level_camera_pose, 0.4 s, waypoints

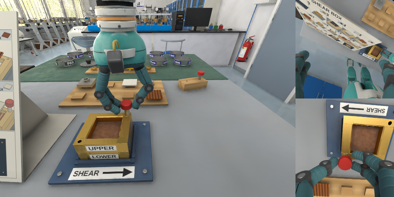R -48 164 230, 0 100 1, -99 0 -15, 23, tips 0 -20 145, 12 22 146, -12 18 146. L -353 -168 183, 0 100 0, 91 0 42, 126, tips 0 75 145, 12 -74 147, -12 -74 147. Base. Head -25 33. Camera 257, 0 54 84, 100 0 0
R488541308500600501401500485023t500500500i500500500m500500500 L412458296500600500591500542126t500500500i500500500m500500500 B500500500 E500500

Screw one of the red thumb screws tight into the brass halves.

R488541308500600501456500410020t500501500i500500501m500497499
